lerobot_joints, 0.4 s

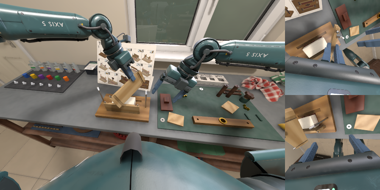R joints 109 55 -104 120 -68 64 72, 387 -126 182, 1 42 -91, -19 -89 -42, 95. L joints 117 26 -111 93 -53 61 7, 471 15 222, 0 -39 -92, -76 -60 25, 11. Torso joints 352. Base. Camera 109 -6 481, 69 -6 -72, -8 -100 0
{"right_j1.pos": 109.3, "right_j2.pos": 55.2, "right_j3.pos": -104.1, "right_j4.pos": 120.2, "right_j5.pos": -67.8, "right_j6.pos": 64.0, "right_j7.pos": 71.5, "right_grip.pos": 87, "left_j1.pos": 117.2, "left_j2.pos": 25.8, "left_j3.pos": -111.2, "left_j4.pos": 92.8, "left_j5.pos": -53.2, "left_j6.pos": 61.3, "left_j7.pos": 6.8, "left_grip.pos": 10, "t1.pos": 352.4, "forward.pos": 0.0, "left.pos": 0.0, "turn_left.pos": 0.0}

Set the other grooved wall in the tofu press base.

{"right_j1.pos": 108.0, "right_j2.pos": 54.8, "right_j3.pos": -117.0, "right_j4.pos": 124.3, "right_j5.pos": -86.8, "right_j6.pos": 70.0, "right_j7.pos": 88.9, "right_grip.pos": 87, "left_j1.pos": 114.2, "left_j2.pos": 17.5, "left_j3.pos": -110.6, "left_j4.pos": 84.7, "left_j5.pos": -60.9, "left_j6.pos": 72.1, "left_j7.pos": -20.4, "left_grip.pos": 0, "t1.pos": 351.5, "forward.pos": 0.0, "left.pos": 0.0, "turn_left.pos": 0.0}
